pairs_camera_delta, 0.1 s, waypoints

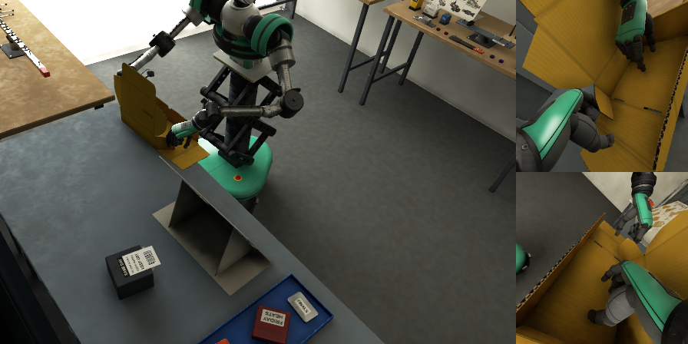R -473 -212 1910, -12 71 70, 71 55 -44, 42, tips 15 8 124, 15 85 125, 6 43 74, -10 41 66, -21 39 59. L -326 -110 1798, -28 71 65, 94 7 33, 32, tips 15 -14 125, 14 -80 125, 6 -43 74, -10 -40 66, -22 -39 59. Base. Camera 2059, 12 -71 -70

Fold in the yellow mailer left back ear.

R: position x=-3 y=+15 z=+17 rotation rx=+0.3 ry=+0.8 rz=-0.4 grip=-14 thumb thumb_x=+2 thumb_y=+9 thumb_z=+0 index index_x=-2 index_y=+5 index_z=+0 middle middle_x=+0 middle_y=+0 middle_z=+0 little little_x=+0 little_y=+0 little_z=+0 | L: position x=-15 y=-25 z=+30 rotation rx=-0.2 ry=-5.6 rz=+0.9 grip=-1 thumb thumb_x=+0 thumb_y=+0 thumb_z=+0 index index_x=+0 index_y=+1 index_z=+0 middle middle_x=+0 middle_y=+0 middle_z=-1 ring ring_x=+0 ring_y=+0 ring_z=-1 little little_x=+0 little_y=+0 little_z=+0 | base forward=+0 left=+0 turn_left=+0.0
